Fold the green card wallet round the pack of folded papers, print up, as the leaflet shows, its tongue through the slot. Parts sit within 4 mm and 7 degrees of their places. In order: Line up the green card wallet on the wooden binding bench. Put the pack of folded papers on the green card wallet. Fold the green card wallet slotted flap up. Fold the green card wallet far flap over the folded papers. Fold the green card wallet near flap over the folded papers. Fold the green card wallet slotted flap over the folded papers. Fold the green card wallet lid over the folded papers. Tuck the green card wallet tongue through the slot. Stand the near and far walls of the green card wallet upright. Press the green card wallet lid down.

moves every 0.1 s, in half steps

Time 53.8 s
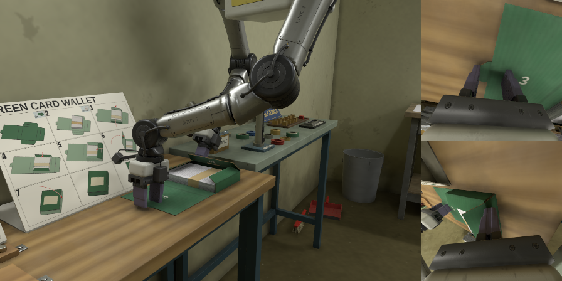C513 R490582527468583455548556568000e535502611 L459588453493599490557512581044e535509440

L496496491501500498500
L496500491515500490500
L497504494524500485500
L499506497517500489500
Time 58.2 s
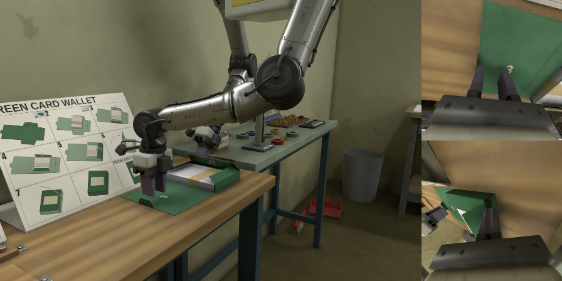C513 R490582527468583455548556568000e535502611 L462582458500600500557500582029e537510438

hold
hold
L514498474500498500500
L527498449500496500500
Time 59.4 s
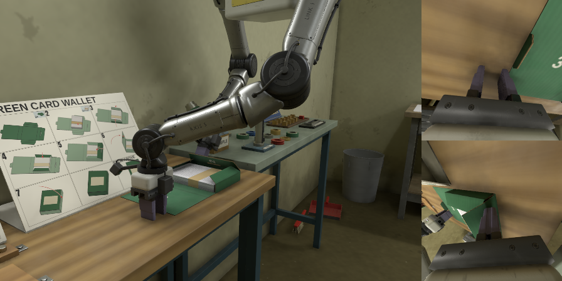C513 R490582527468583455548556568000e535502611 L465589438500600500552500585029e539508431

L504502505
L508502511498500499500
L508498511493500492500
L503496506489502483500
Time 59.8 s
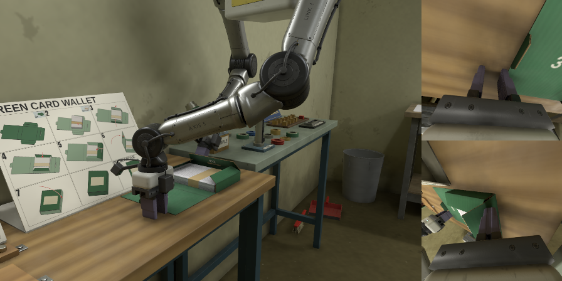C513 R490582527468583455548556568000e535502611 L466589439504600496552501585028e539508432

L500498509492514485500
L497498510500526491500
L500492509511520492500
L501484507517506489500
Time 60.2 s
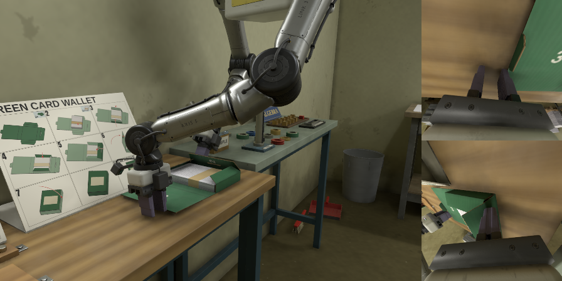C513 R490582527468583455548556568000e535502611 L465587439511599497563496578028e534506433

L506474510524498485500
L509464514529494484500
L511454517531492485500
L515448524533492486500
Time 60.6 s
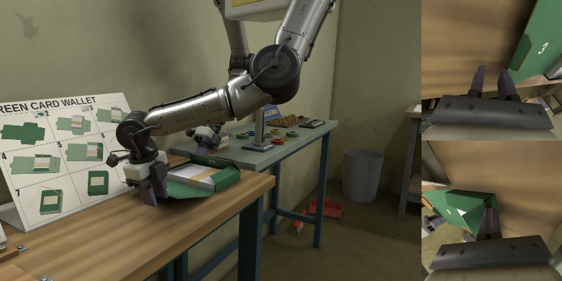C513 R490582527468583455548555568000e535502611 L467579441521596516557474578028e533505430

L522446532534494487500
L525446538533494488540
L528450542529494488540
L529452543521496491540
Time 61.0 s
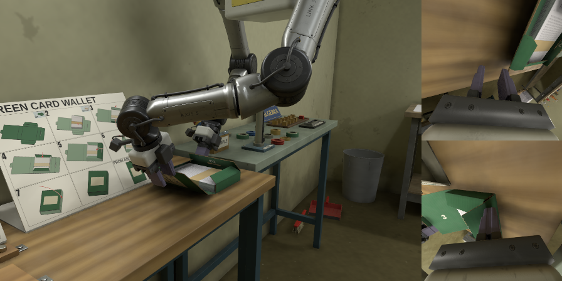C513 R490582527468583455548556568000e535502611 L472568448528589537551454572033e537506428

L532450542512498495540
L532452542505500498540
L522470527503500499540
L508488511501500498538
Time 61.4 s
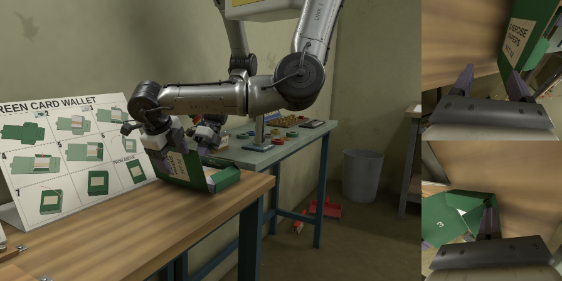C513 R490582527468583455548556568000e535502611 L477560455528587541550451571069e544508428

hold
hold
L501500498
L503500504
